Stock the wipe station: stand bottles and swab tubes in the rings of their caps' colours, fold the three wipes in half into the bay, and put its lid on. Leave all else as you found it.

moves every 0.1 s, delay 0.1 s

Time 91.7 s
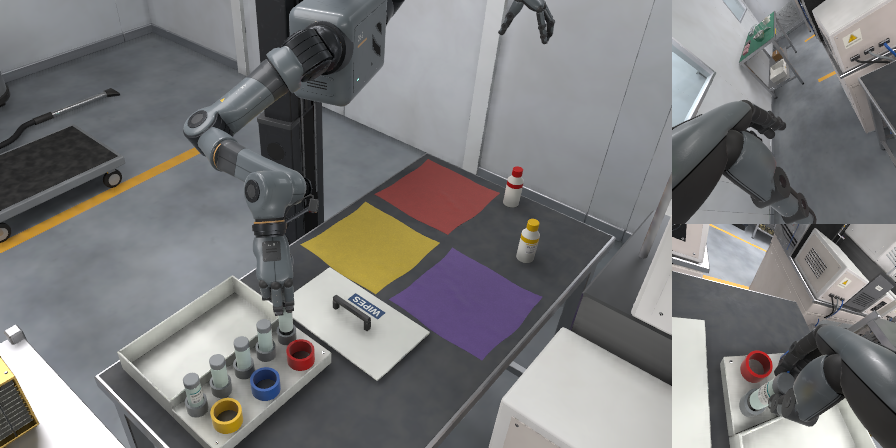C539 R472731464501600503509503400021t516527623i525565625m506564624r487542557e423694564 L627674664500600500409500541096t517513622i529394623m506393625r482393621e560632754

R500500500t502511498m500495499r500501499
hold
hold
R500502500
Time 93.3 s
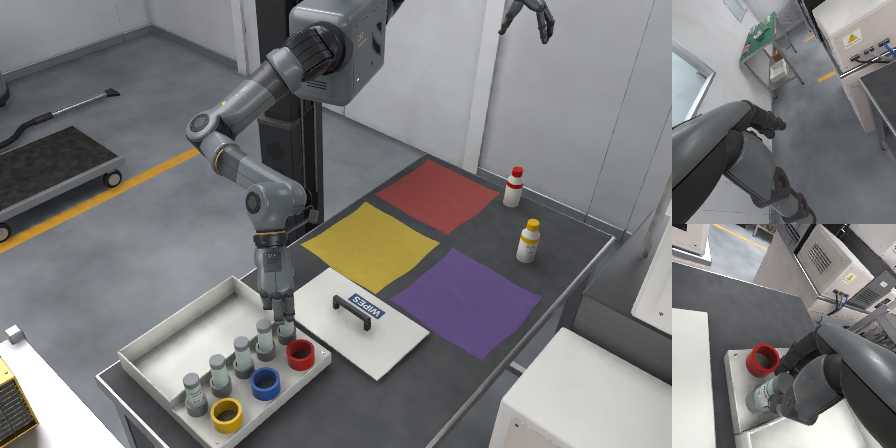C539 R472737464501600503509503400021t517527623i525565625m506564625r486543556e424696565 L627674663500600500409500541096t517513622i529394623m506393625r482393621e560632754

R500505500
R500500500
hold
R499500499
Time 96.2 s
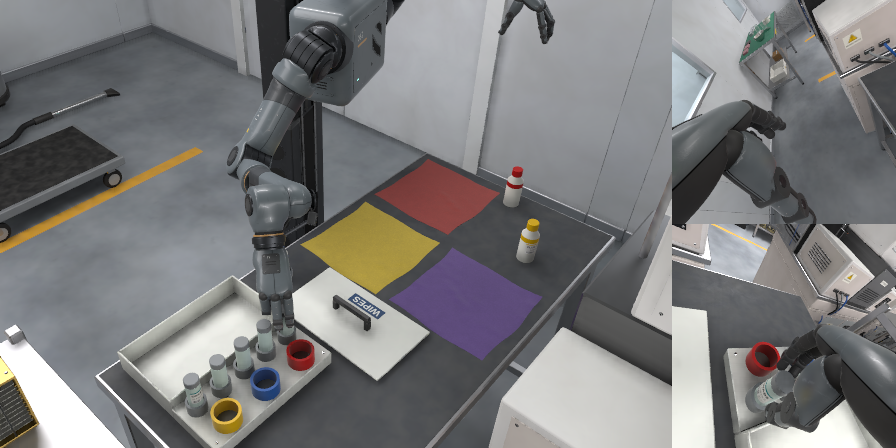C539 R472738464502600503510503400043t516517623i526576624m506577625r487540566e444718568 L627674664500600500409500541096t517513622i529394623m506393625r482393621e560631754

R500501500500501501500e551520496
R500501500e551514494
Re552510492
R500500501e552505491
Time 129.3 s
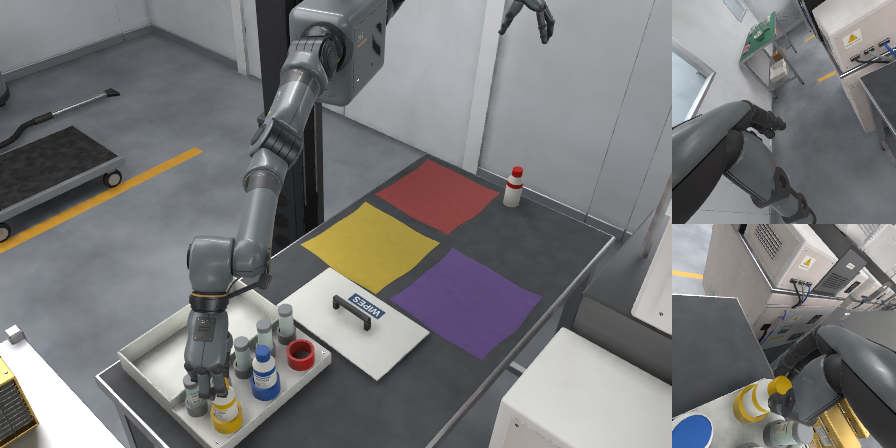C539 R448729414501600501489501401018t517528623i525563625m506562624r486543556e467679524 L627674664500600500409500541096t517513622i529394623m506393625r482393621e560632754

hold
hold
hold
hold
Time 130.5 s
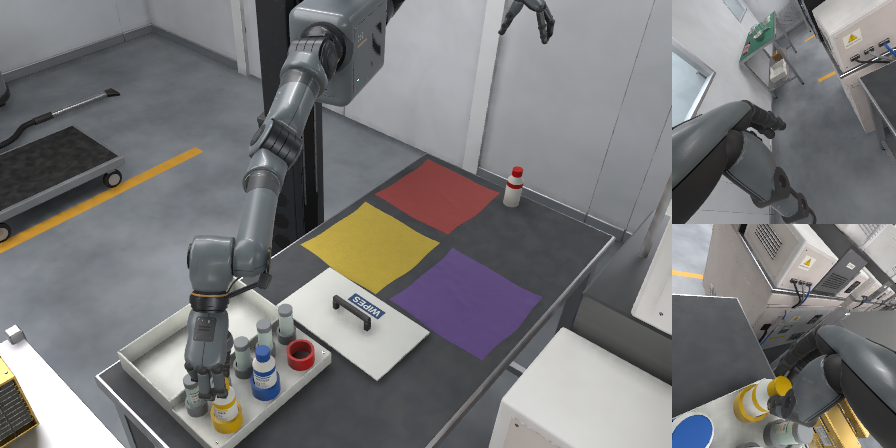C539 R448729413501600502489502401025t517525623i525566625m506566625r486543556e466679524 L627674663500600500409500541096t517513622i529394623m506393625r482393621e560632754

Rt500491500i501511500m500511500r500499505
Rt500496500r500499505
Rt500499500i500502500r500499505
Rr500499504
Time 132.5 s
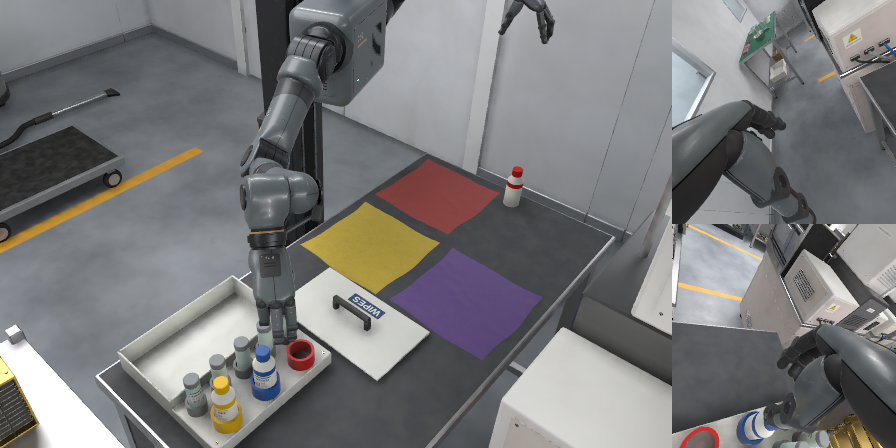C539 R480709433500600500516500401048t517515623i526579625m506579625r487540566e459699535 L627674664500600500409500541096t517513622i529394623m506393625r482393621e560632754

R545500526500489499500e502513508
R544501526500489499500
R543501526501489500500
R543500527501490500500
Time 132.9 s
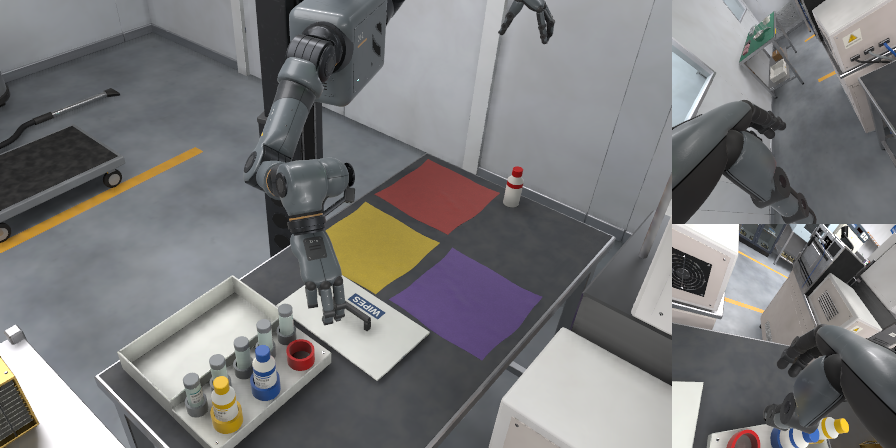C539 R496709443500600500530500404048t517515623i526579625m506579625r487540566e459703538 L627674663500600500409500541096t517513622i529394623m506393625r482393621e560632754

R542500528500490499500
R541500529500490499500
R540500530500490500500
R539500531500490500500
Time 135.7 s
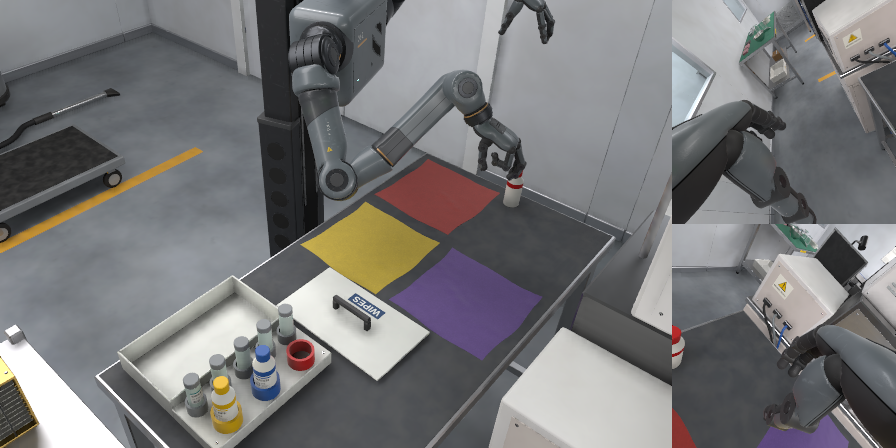C539 R595714559498600499591501459048t517515623i526579625m506579625r487540566e502717549 L627674663500600500409500541096t517513622i529394623m506393625r482393621e560632754

R527502542501493499500
R526502542500493499500
R526502542500493500500
R525506539500492500500
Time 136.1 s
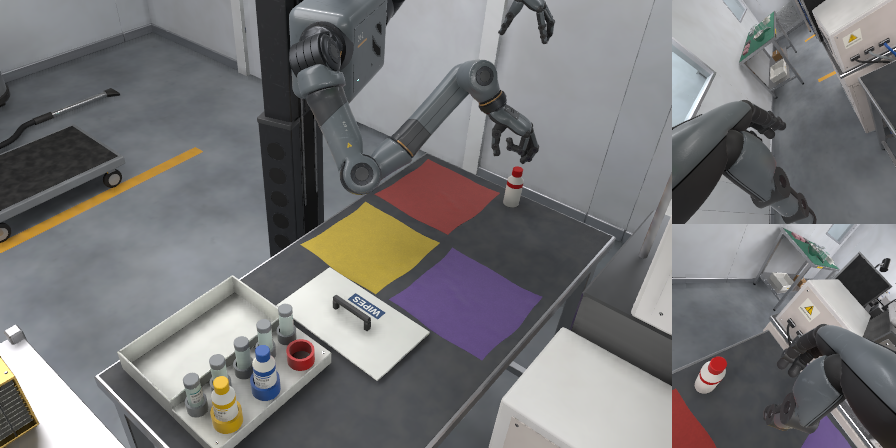C539 R605715575498600499595501467048t517515623i526579625m506579625r487540566e512716552 L627674664500600500409500541096t517513622i529394623m506393625r482393621e560632754

R523511535501492500500
R518520527
R512526518
R505525509500500499500e495504502
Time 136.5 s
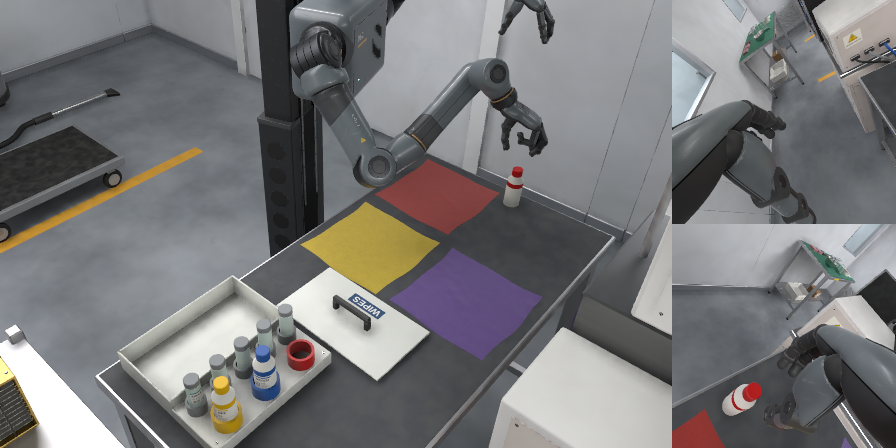C539 R614721588498600499597502476048t517515623i526579625m506579625r487540566e520715558 L627674664500600500409500541096t517513622i529394623m506393625r482393621e560632754

R502519503
R500510500
hold
hold
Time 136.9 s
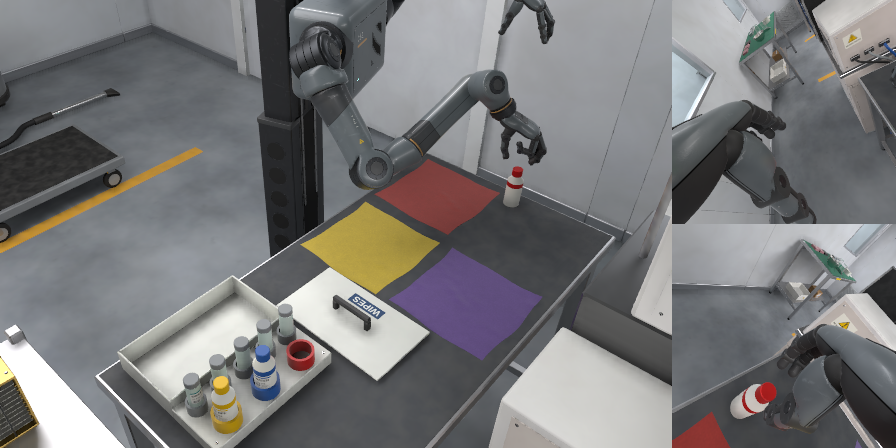C539 R615728590499600499597501476048t517515623i526579625m506579625r487540566e518717559 L627674663500600500409500541096t517513622i529394623m506393625r482393621e560632754

R500503500
R501506499
R501509499
R501510500500499500500
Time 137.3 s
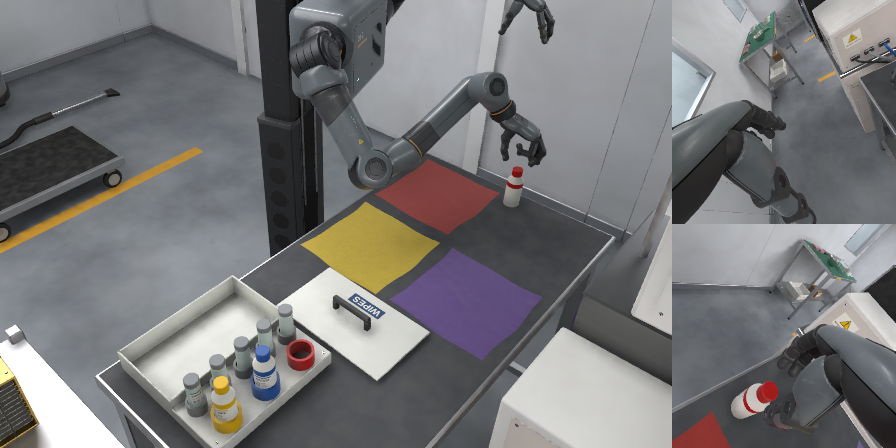C539 R615730590499600500597501476048t517515623i526579625m506579625r487540566e518717559 L627674664500600500409500541096t517513622i529394623m506393625r482393621e560632754

R500511500
R500511500
R500511500
R500511500
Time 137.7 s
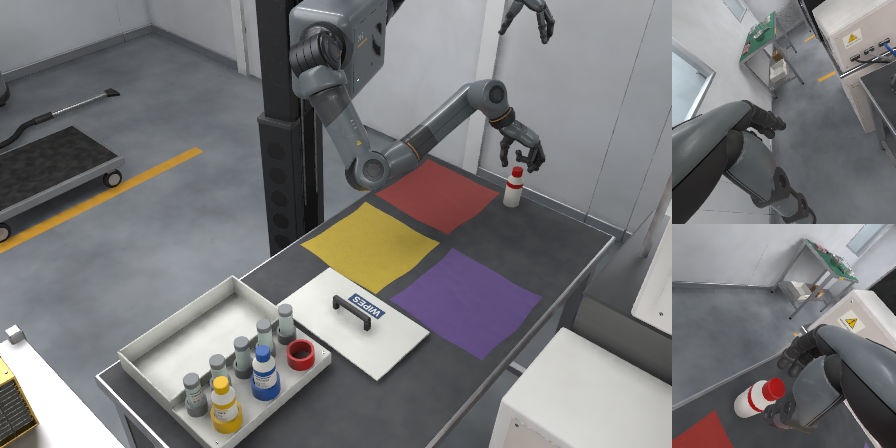C539 R615734590498600499597501476048t517515623i526579625m506579625r487540566e516718559 L627674664500600500409500541096t517513622i529394623m506393625r482393621e560632754

R500509500
R500506500
R500503500
hold
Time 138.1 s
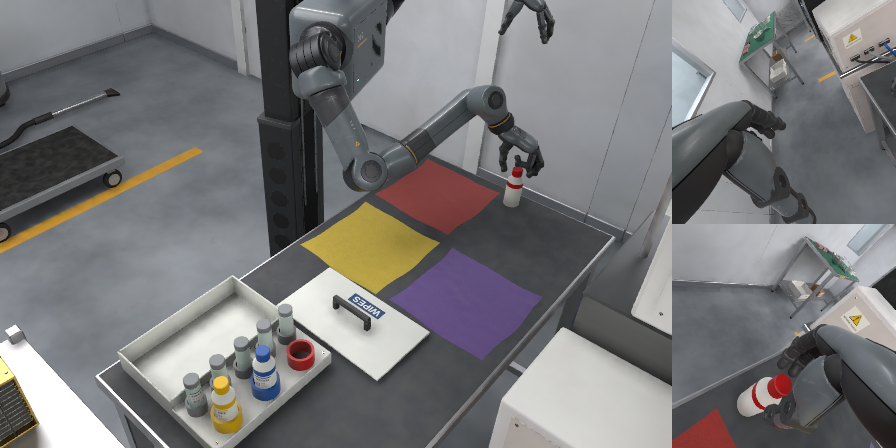C539 R615738590498600500597501476048t517515623i526579625m506579625r487540566e515719559 L627674664500600500409500541096t517513622i529394623m506393625r482393621e560632754

hold
Rt500506500i499494500m500494500
Rt500511500i499489500m500488500
Rt500512500i499488500m500488500
Rt500510500i499488500m500488500
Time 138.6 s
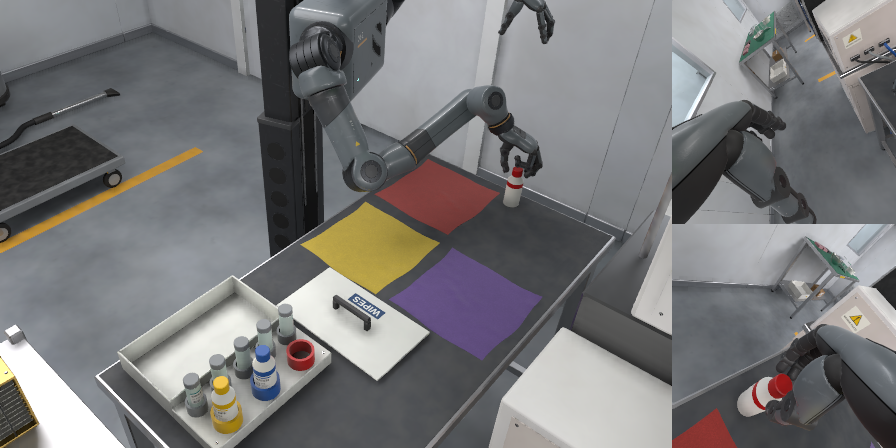C539 R615738590498600500597501476028t517524623i526569625m506568625r487540566e515719559 L627674664500600500409500541096t517513622i529394623m506393625r482393621e560632754

Rt500509500i499494500m500494500
Rt500498500i500498499m500498499
Rt501504498i500497498m500498498
Rt501510497i500494498m500495497r500500497
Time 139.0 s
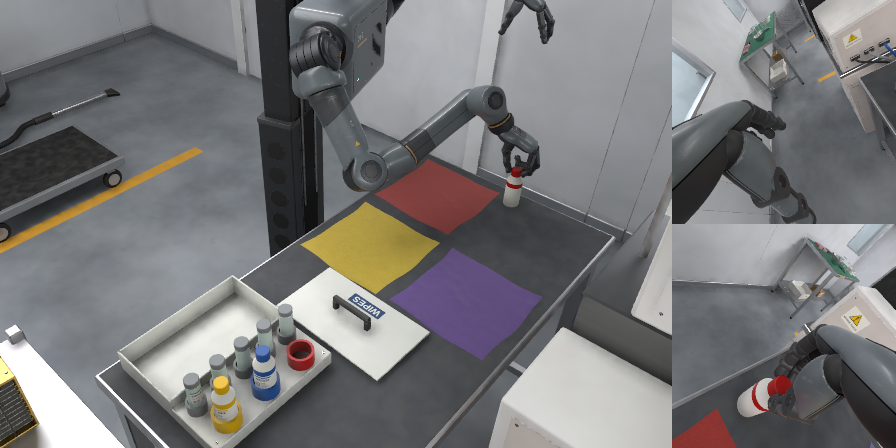C539 R615738590499600500597501476022t516526624i525565625m506564625r487540566e515719559 L627674664500600500409500541096t517513622i529394623m506393625r482393621e560632754

Rt502515496i499493498m500494498
Rr500500497
Rt501514496i499492498m500493498r500500497
Rr500500497
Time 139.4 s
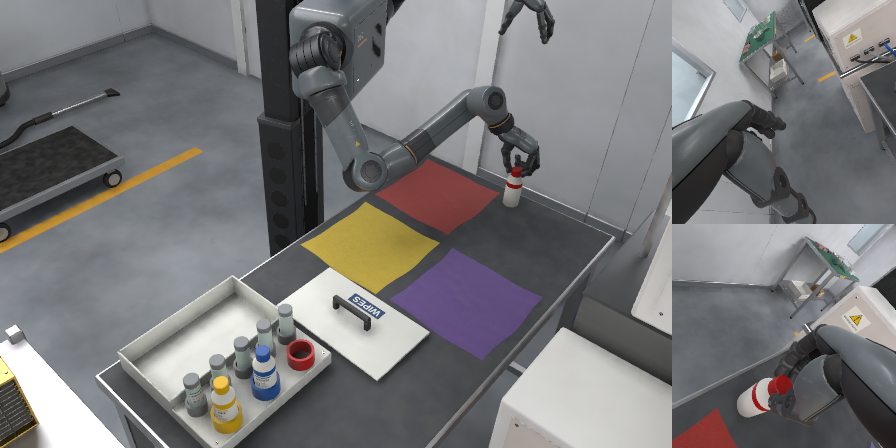C539 R615738590498600500597501476019t517528623i525564624m506563624r487540563e515719559 L627674664500600500409500541096t517513622i529394623m506393625r482393621e560632754

Rr500500497
Rr500500497
hold
Rr500501498
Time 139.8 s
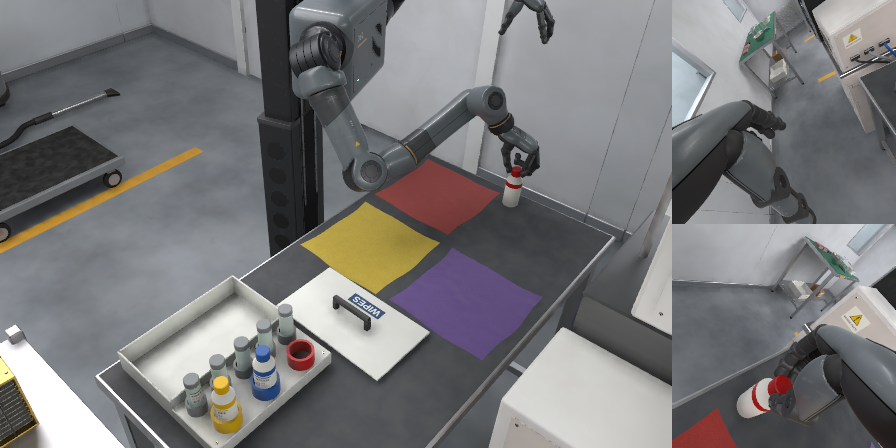C539 R615738590498600500597501476019t517528623i525564625m506563624r487540559e515719559 L627674664500600500409500541096t517513622i529394623m506393625r482393621e560632754

hold
R500495500
R500486500r500501499
R499474500
R499464500
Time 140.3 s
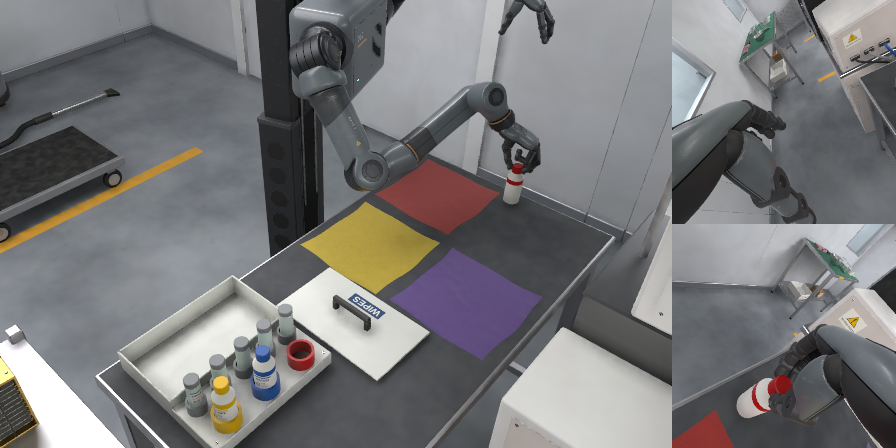C539 R615734590499600500597501476019t517528623i525564625m506563624r487542557e516718559 L627674663500600500409500541096t517513622i529394623m506393625r482393621e560632754

R497457497
R494455491500500501500
R488460482500502501500
R481471472500506500500
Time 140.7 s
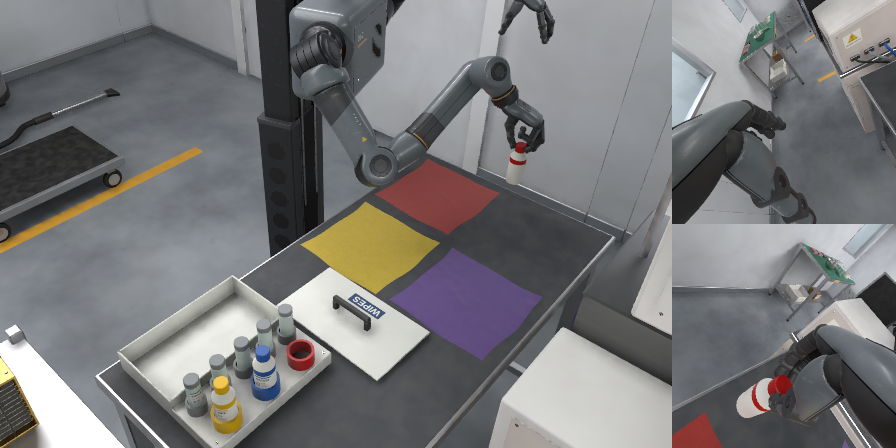C539 R612714586498600500597502475019t517528623i525564625m506563624r487542557e522714557 L627674664500600500409500541096t517513622i529394623m506393625r482393621e560632754

R476482465500508500500e485499485
R473491461500508500500e478502484
R472496459500508500500e473504485
R472498458500508500500
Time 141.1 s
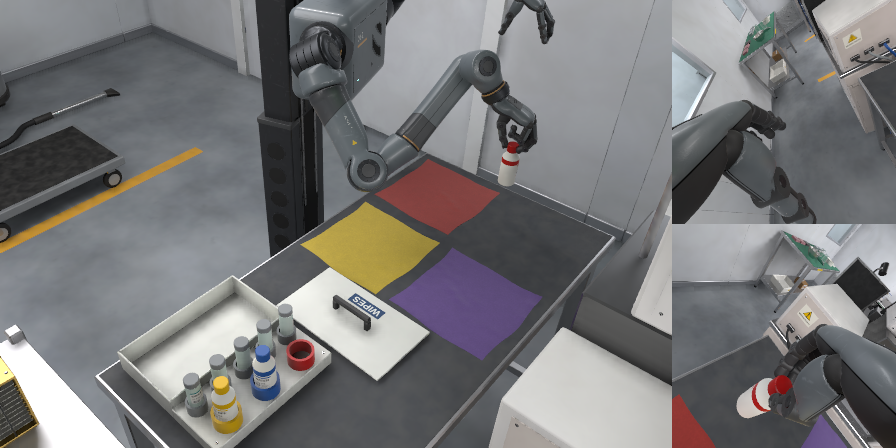C539 R601709570499600500593501464019t517528623i525564625m506563624r487542557e513715551 L627674663500600500409500541096t517513622i529394623m506393625r482393621e560632754

R472498458499508500500
R472498459499508501500
R472497459500508501500
R473497459500508500500
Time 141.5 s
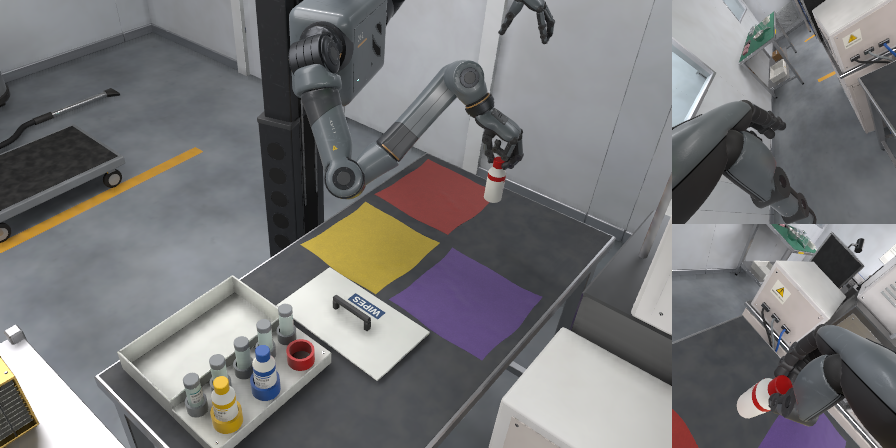C539 R591708554499600500589501454019t517528623i525564625m506563624r487542557e503716548 L627674663500600500409500541096t517513622i529394623m506393625r482393621e560632754

R472497459500508500500
R472497459500508500500
R472497458499508500500
R472497458499508500500
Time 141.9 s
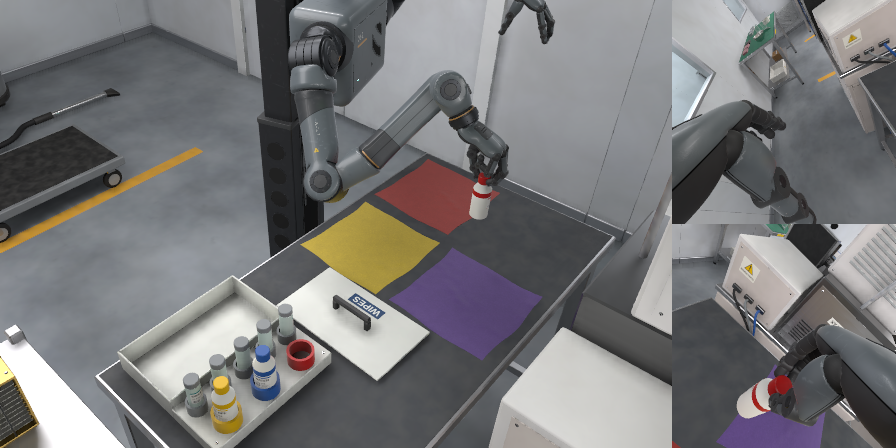C539 R579707536499600501583501444019t517528623i525564625m506563624r487542557e492717546 L627674663500600500409500541096t517513622i529394623m506393625r482393621e560632754

R472498459500508500500
R472498459500508500500
R472497460499508500500
R471497459499509501500
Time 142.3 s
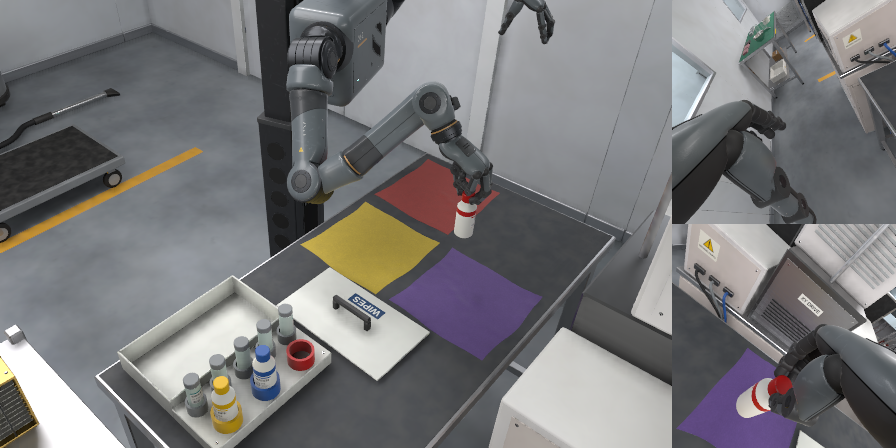C539 R566706516500600500575501434019t517528623i525564625m506563624r487542557e481716545 L627674663500600500409500541096t517513622i529394623m506393625r482393621e560632754

R471498460500509501500
R470498461500509500500
R469498462499509500500
R467498462499510500500
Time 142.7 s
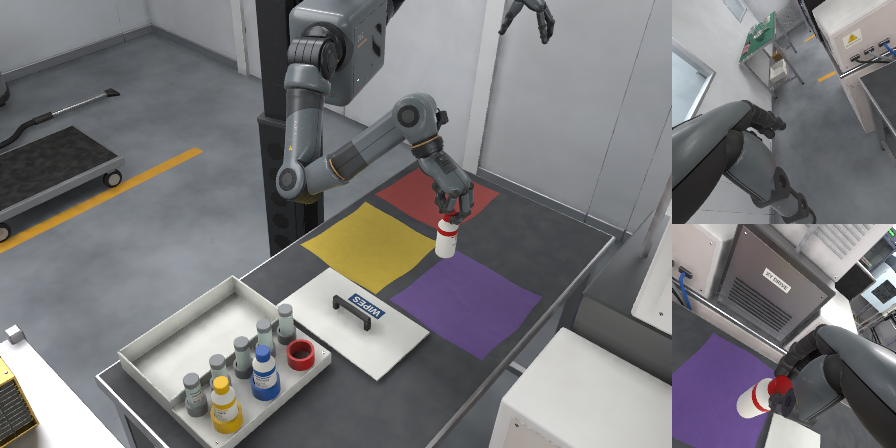C539 R553705498499600501565501424019t517528623i525564625m506563624r487542557e475715544 L627674663500600500409500541096t517513622i529394623m506393625r482393621e560632754

R466499463500510500500
R465499464500510500500
R465500466499509500500
R464500468499508500500
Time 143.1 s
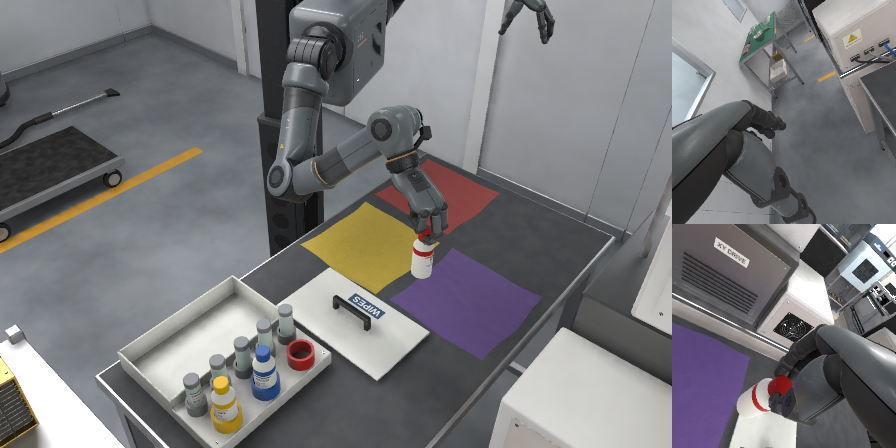C539 R540705484500600501555501416019t517528623i525564625m506563624r487542557e472715544 L627674663500600500409500541096t517513622i529394623m506393625r482393621e560632754

R461500469500508501500
R460500470500508501500e485494498
R459502472500508501500
R458502474500509500500
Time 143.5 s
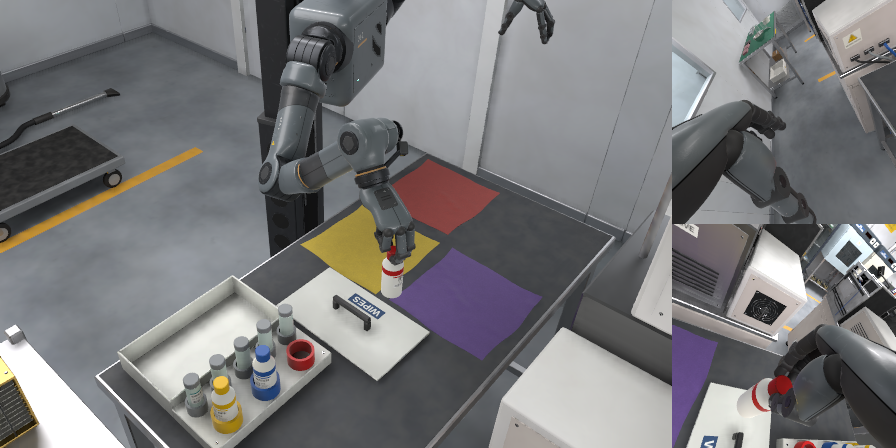C539 R521706469499600501543501410019t517528623i525564625m506563624r487542557e465712544 L627674663500600500409500541096t517513622i529394623m506393625r482393621e560632754

R457502477500509500500
R456503479500510501500
R455503480500510501500
R455503479500510501500
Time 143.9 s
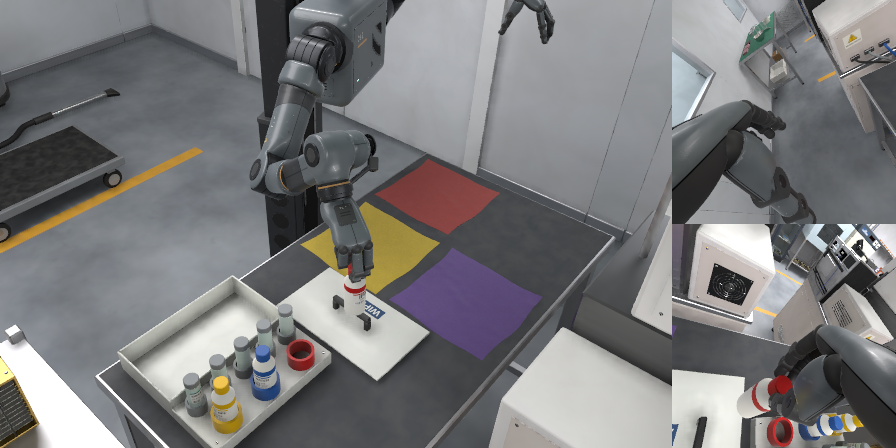C539 R502707460499600502530502405019t517528623i525564625m506563624r487542557e460711545 L627674663500600500409500541096t517513622i529394623m506393625r482393621e560632754

R456504480500510501500
R459505482500512501500
R465510484500510500500
R473519488499505500500
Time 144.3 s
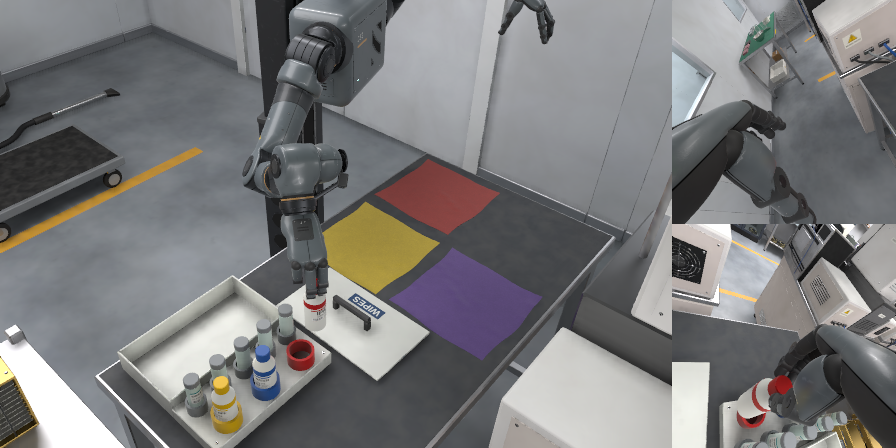C539 R486709452499600502516502401019t517528623i525564625m506563624r487542557e457710545 L627674663500600500409500541096t517513622i529394623m506393625r482393621e560632754

R483523493
R492520496
R497514499
hold
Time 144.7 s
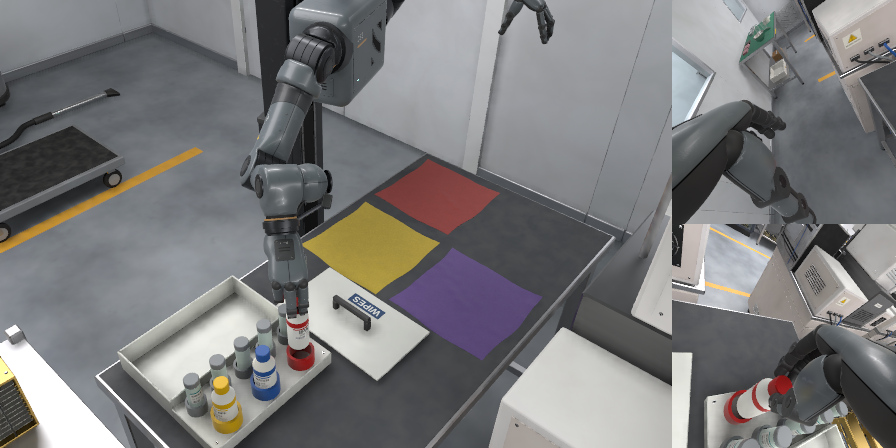C539 R480718449499600502514502401019t517528623i525564625m506563624r487542557e455711547 L627674663500600500409500541096t517513622i529394623m506393625r482393621e560632754

hold
hold
R500500500
R501501500
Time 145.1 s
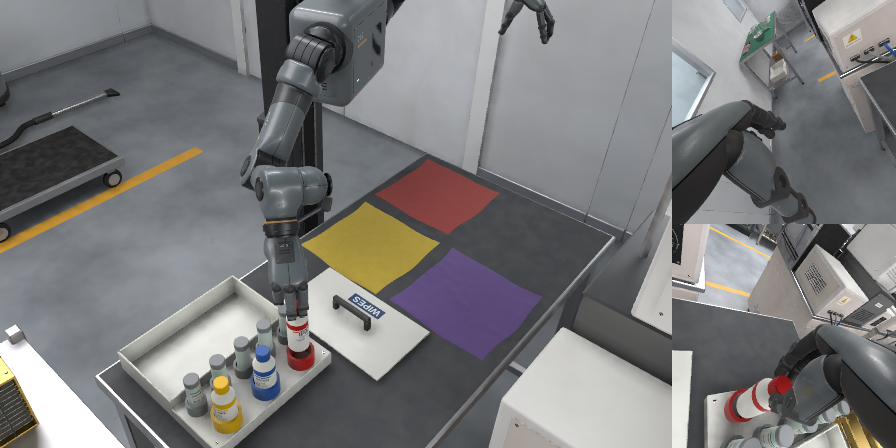C539 R480718449499600501514502401019t517528623i525564625m506563624r487542557e455712548 L627674664500600500409500541096t517513622i529394623m506393625r482393621e560632754

R501502500
R501503500
R502504500
R502504500
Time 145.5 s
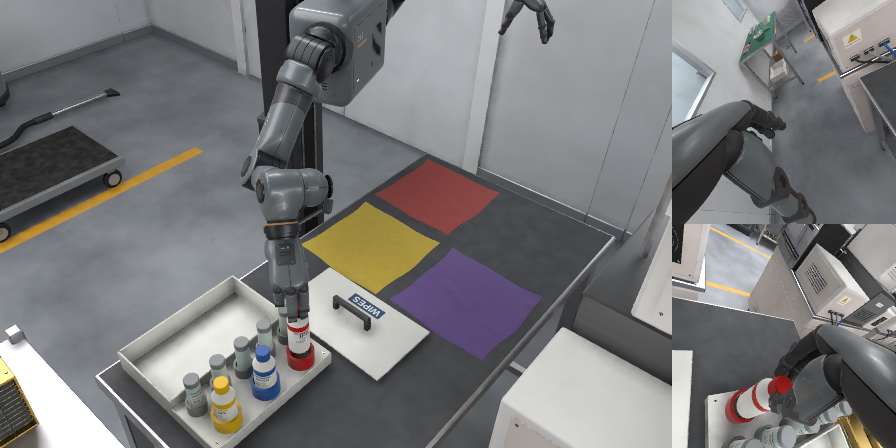C539 R480720449499600501514502401019t517528623i525564625m506563624r487542557e455712548 L627674663500600500409500541096t517513622i529394623m506393625r482393621e560632754

R501503500
R501502500
hold
hold
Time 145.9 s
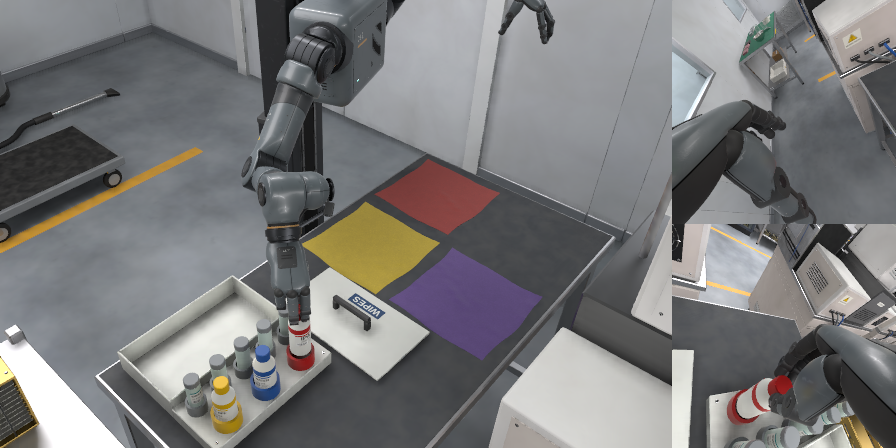C539 R481721449499600502514502401019t517528623i525564625m506563624r487542557e456713549 L627674663500600500409500541096t517513622i529394623m506393625r482393621e560632754

hold
R500501500
R499503500
R499505500
R499505500
